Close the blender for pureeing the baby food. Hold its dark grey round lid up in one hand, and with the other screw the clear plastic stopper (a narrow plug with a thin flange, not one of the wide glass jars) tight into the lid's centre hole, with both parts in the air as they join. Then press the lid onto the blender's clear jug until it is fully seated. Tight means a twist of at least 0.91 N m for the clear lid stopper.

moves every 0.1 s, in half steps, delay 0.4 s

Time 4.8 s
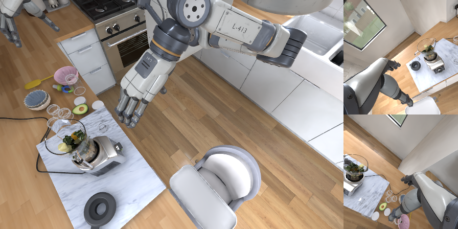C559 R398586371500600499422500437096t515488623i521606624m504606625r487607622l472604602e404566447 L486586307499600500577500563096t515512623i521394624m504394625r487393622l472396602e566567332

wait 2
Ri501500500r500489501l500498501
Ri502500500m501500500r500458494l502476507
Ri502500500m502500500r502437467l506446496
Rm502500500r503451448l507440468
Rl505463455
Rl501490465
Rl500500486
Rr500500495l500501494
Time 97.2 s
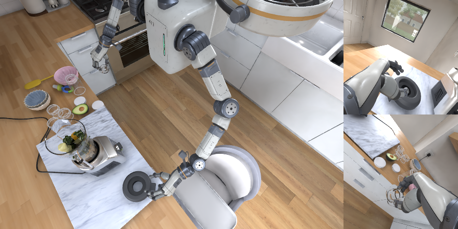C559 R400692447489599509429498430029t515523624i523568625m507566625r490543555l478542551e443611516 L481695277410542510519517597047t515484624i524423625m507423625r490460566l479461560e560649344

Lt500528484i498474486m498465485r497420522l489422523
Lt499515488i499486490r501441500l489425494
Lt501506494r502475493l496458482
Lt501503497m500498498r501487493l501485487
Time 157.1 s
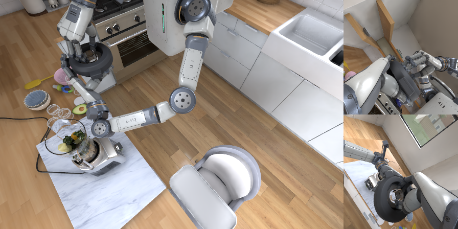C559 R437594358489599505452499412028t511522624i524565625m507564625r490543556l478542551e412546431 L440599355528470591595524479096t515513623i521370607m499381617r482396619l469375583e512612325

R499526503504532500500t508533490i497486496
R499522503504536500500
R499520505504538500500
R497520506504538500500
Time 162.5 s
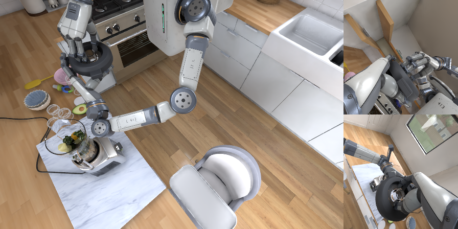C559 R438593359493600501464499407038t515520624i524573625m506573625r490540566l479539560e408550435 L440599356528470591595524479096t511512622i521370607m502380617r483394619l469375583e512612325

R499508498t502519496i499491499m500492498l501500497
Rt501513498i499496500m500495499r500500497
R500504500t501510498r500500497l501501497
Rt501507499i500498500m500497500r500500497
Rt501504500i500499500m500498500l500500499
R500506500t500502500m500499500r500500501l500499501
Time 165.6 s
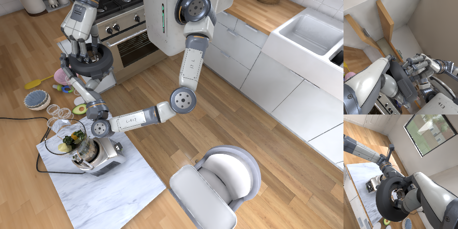C559 R439595359485599499465494407028t514525624i524568625m505569624r490541557l478541552e409549434 L440599355527470592595524479096t507513622i521370607m501381617r483394618l469375583e512611325

R498514501500514500500t508532489 L502490503500500500500
hold
hold
R496514500503502501500
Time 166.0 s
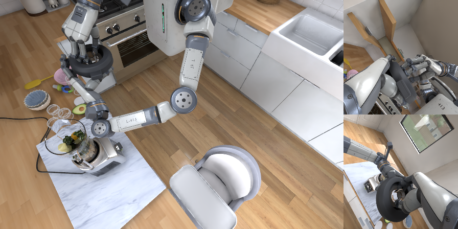C559 R438595359485599500456493410028t512524624i524566625m505569624r490542556l478542551e410548432 L439599355527470592596520479096t504513621i521370607m501381617r482393618l469375583e512611325

R496514500502510499500t511532489m500485494
R494516501500516500500
R494516501498522501500
R494514501498524501500t513533489
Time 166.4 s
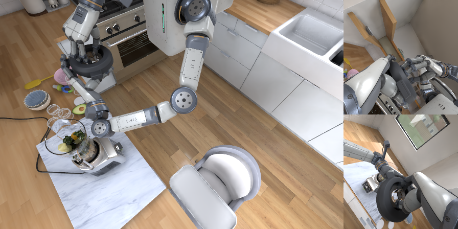C559 R438596359485599499451492413028t510524624i524566624m505569624r490543556l478542551e411547431 L439599355527470592596519479096t504513621i521370607m501381617r482393618l469375583e512611324

R494514501500526500500
R493514499500526500500t517533489i497489497
R491514500500518500500
R492514502t520534488
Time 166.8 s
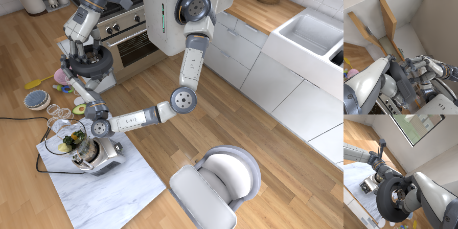C559 R438596358485599499442491419028t508524623i524565624m506569624r490543556l478542551e412547429 L439599355527470592596519478096t503513621i521370607m500381617r481393618l469375583e512611325

R493514504503506501500
Rt522535487
hold
R492514502502512499500t523535487
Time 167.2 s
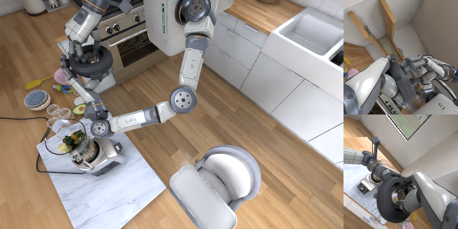C559 R438596358486599499433490426028t506523623i524563624m507569624r490543556l478542551e414545426 L439599355527470591596519478096t503512621i521370607m500380617r481393618l469375583e512611325

R492516502502520499500
R492516502502522499500
R490516503503522501500t511533490m499487496
R490516503503522501500
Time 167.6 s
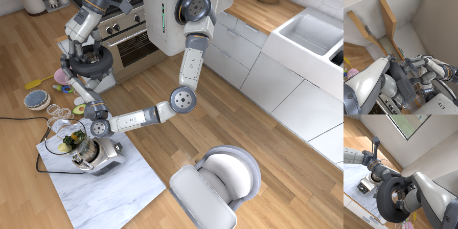C559 R438596358486599500433490426028t506523623i524564624m507569624r490543556l478542551e414545426 L439599355528470591596519477096t503512621i521370607m500380617r481393618l469375583e512611325

R490514503503520501500 Lt516483506
R490514503502514499500 Lt518484506
R491516505
Lt515485505m504513503
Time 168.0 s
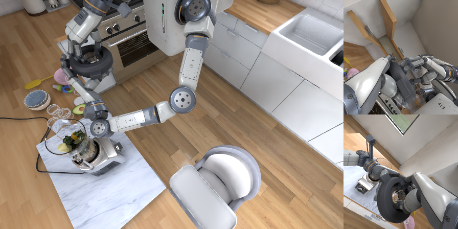C559 R438596358486599501425491435027t504523623i523562624m507569624r490543556l478542551e416545423 L439599356528470591596519477096t503512621i521370607m499380616r481393618l469375583e512611325

Lt514486504
R493516504 Lt512485504
R496512505504498502500
R499506505504490502500 L505486497503498505500
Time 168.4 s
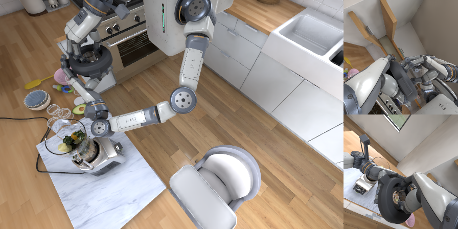C559 R438596358487599501421491439026t501523623i523561623m507569624r490543556l478542551e417544422 L439600356527470592596519478096t510511622i521370607m499380616r481393618l469375583e512611325

R499500505503486501500 L505488497504498507500
R499498505503486501500t514532490i499491497m499486495 L503492498503500505500
R499496503503486501500 L503494498503500505500
R499496503500488500500t511531490i498488496
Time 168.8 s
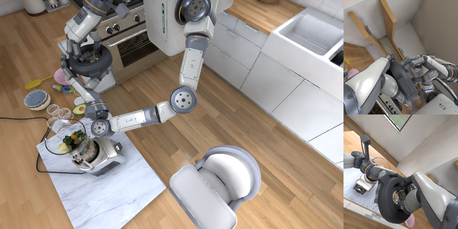C559 R438595358487599502423491437026t502524623i523562624m507569625r490543556l478542551e417544422 L439599356527470592596519478096t512511623i521370607m499380616r481393618l469375583e512611325

R499498503500494500500
hold
Rt508531490 L502500499
hold
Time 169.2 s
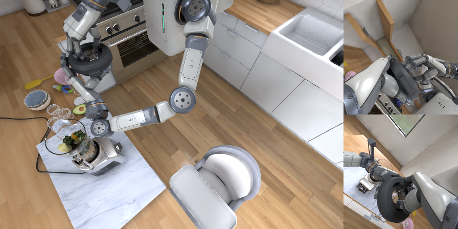C559 R439593358487599501430492429028t506524623i524564624m507570625r490543556l478542551e416544425 L440599356528470591595524479096t518511623i521370607m501380617r483395619l469375583e512611325

R497502502t505524493i498490497m499489496
R496498505t502508499i499497499m500496499
R494494506t500499500i500501500m500501500
R496494505501494502500t500497500i500503500m500503500
R496498505499486503500t500495500i500504500m500504500
R498500504498476501500t504495500i500506500m500505500r500498504l501499504 Lt496485504
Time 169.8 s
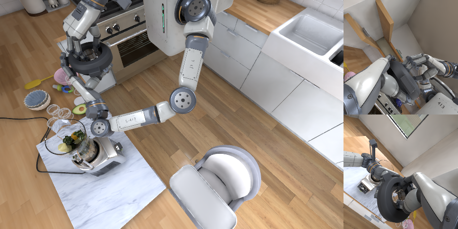C559 R439593358487599501431492428028t506524623i524564624m507570625r490543556l478542551e415544426 L440598356528470591595524479096t519511623i521370607m501380617r483395619l469375583e512611325

R499500503500468500500t507496501i499506500m500501500r500499503l500499503 Lt493484504
R499500503500466500500t509498501m500498500r500498506l501498505 Lt491483503
R501500502498466501500t508499501i500501501r500499504l500499503
R500500500497466499500r500500504 Lt494482504
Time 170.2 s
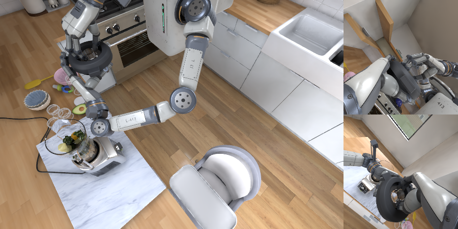C559 R438592359487599500435491424035t507521623i524569625m507573625r490543556l478542551e414544428 L440598356528470591595524479096t522511623i521370607m501381617r483395619l469375583e512611325

R500500500499466498500t503500500i500499500r500500502l500500502 Lt500482504m501511502
R501500502500466500500t501501500r500500502
R501498502498466501500t498501500r500500502
R499500503498466501500t497501500r500500502l501500502
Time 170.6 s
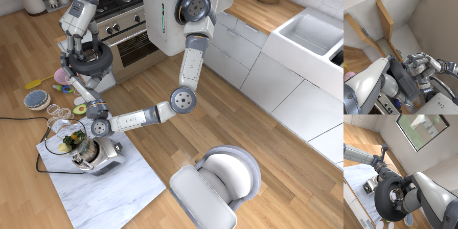C559 R438592359487599496456491411040t516519624i523574625m507573625r490541562l478539556e409548434 L440598356528470591595524479096t514512622i521370607m502381617r484395619l469375583e512611325

R499500503500468500500t496500500r500499501
R500500500499474498500t498500500r500499501
R500502500499480498500
R500508500500490500500m499500500
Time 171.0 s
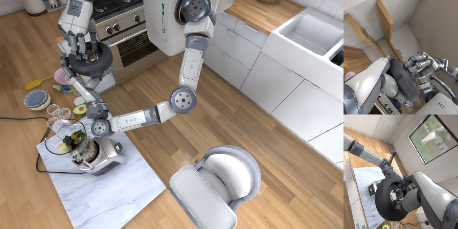C559 R438592359488599492481490402038t518520624i524573625m507573625r490541564l478539558e406553440 L440598356528470591595524479096t515512622i521370607m502381616r484395619l469375583e512611325

R500510500
R500508500
hold
R500504500m501500500
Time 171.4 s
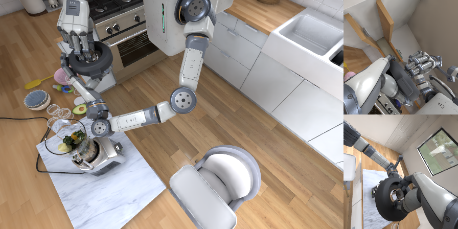C559 R438592359490599490501490401038t515520624i524573625m507573626r490540566l479539559e404557443 L440598356528470591595524479096t515512622i521370607m502381616r484395619l469375583e512612325

hold
Rt500505500i500496500m500495500 L500496500501500502500
R500504500
R500506500t500505500i500496500m500494500
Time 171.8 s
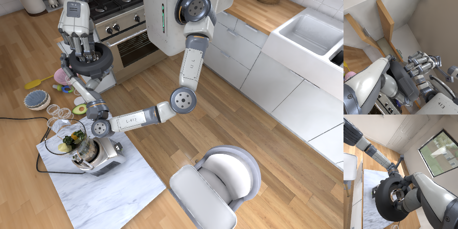C559 R438593359490599490502490401038t515520624i524573625m506573626r490540566l479539559e403558443 L440599356528470591595524479096t514512622i521370607m502381616r483395619l469375583e512611325

Rt500506500i500496500m500500499 L501498502
Rt500501499i500495500
Rt501508498i500498499m500495498
Rt502520495i499493498m500488497r500500497l500500498
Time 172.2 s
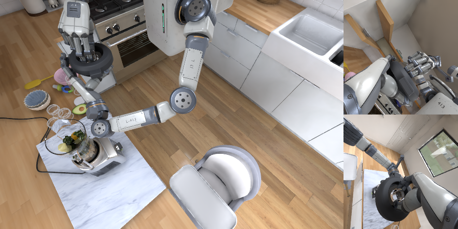C559 R438594359490599490502490401034t515521625i524570625m506571626r490540566l479539559e403558443 L440599355528470591595524479096t514512622i521370607m501381616r483395619l469375583e512611325

Rt503532490i498487496m499484495
Rt503534488i498485495m499484494r500500497l501500497
Ri498485496m499484494r500500497
Rm500483494r500500497l501500498
Rr500500497l500500498
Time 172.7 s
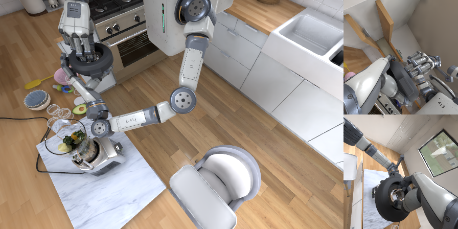C559 R438594359490599490502490401030t515523624i524568625m506569625r490540564l479539558e403558443 L440599356528470591595524479096t513512622i521370607m501381616r483395619l469375583e512611325

R499508498500502500500r500500497l500500498 L499496503501500497500
R499512498500504500500 L498496501500500496500
R498514497500510500500r500501497l500501498 L501494502500500496500
R498516497499518498500 L501492502500500496500
R498516497499522498500 L502490503501502497500
R498514497500524500500t506533489r499501499l500501499 L500490504501502497500
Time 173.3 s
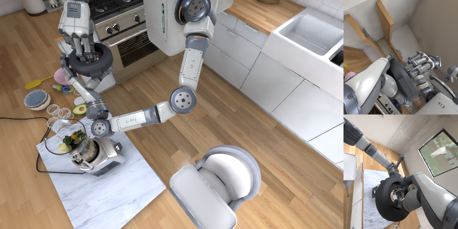C559 R438594359490599490501490401029t515524624i524568625m506569625r491540560l479539554e403558443 L440599355527470591595523479096t513512622i521370607m501381616r483395619l469375583e512611325

R498514497502518499500
Rt510533488i498488496r499501499l500501499 L502488503
R497512499
hold
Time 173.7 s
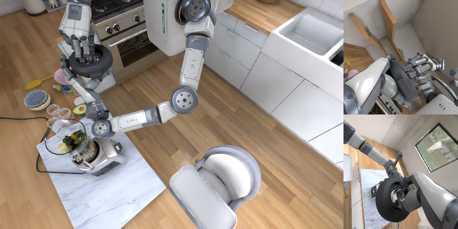C559 R438595359490599490491489401029t511524624i524566625m506568625r491541557l479540552e404557442 L439599355526470592596519479096t509512621i521370607m501381616r482394618l469375583e513611324

Rt512534488m499484493r500501499
R497514499503508501500
R499514498506516503500
R498514497508520502500t514534488r500501500
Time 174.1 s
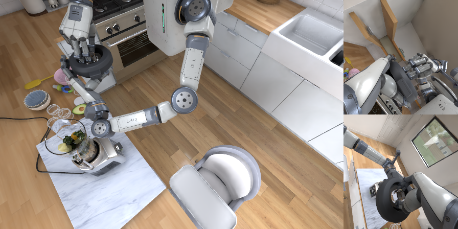C559 R438595358490599491484490402028t510523624i524565624m507568625r490542556l478542551e405556440 L439599355526470592596518478096t509512621i521370607m500381616r482394618l469375583e513610324

R496514498508522502500e515482473
R496514500504524500500
R496514500502524499500t517535488i497490497
R496514500502518499500
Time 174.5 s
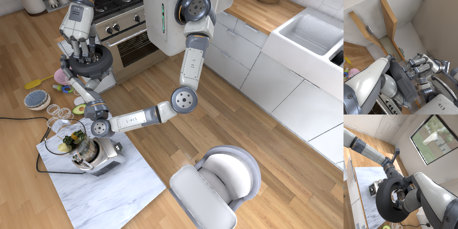C559 R438595358488599494478492403028t509523624i524564624m507568625r490543556l478542551e405555438 L439599355527470592596518478096t509512621i521370607m500381616r482394618l469375583e513610324

Rt520535488m498484494
Rt521535487
hold
R497514502503508501500t523536487
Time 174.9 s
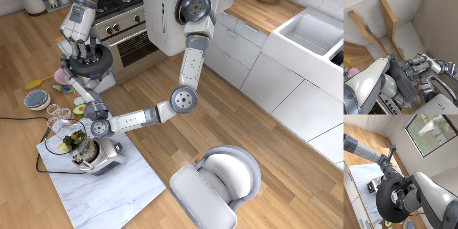C559 R438595358487599498465494406028t507523624i524564624m507568625r490543556l478542551e408551434 L439599355527470591596518477096t509512621i521370607m500381616r482394618l469375583e512610324

R496514500504518500500
R495514499506528499500
R495516499507534501500
R495516499507534501500
R494514501504534500500
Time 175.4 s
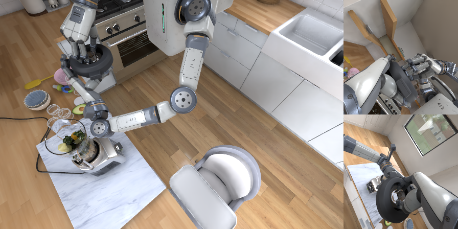C559 R438595358487599499463494407028t507523624i524564624m506568625r490543556l478542551e408551433 L439599355528470591596518477096t509512621i521370607m500381616r481394618l469375583e512610324

R494514501504530500500 Lt517483505
R494516501504522500500
R501500502500494500500t513533489 L500500500500500500500t516483504
R501502502498490501500 Lt515482504
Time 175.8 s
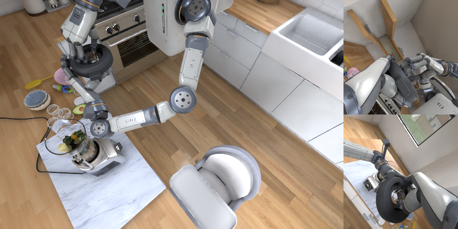C559 R438595358488599505446498416027t505523623i524563623m506567625r490543556l478542551e411548428 L440599355528470591596518476096t510512621i521370607m500381616r481395619l469375583e512610324

Lt510482504r503506501
Lt505482505m503511502r503506501
hold
R499506503503500501500t509520496i499494499m500490497
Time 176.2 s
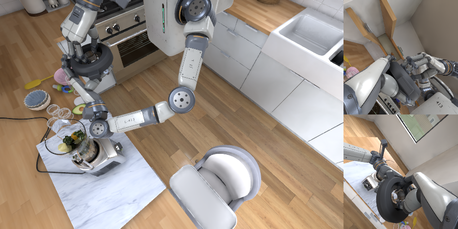C559 R438594357489599504445497417027t504524623i524564624m505568625r490543556l478542551e412548428 L440599355530470590595518475096t522512622i521370607m500382617r483397619l469375583e511610325

R496502505501496502500t502503500i500499500m500498500 L500496500501498502500
R497498506501492502500t500498500i500502500m500502500 L500498500500498504500
R497494506503488501500t500496499i500504500m500504499 L500500500501498506500
R499494505502486499500t502493500i500507501m500506499r500499501l500499501 L502502499
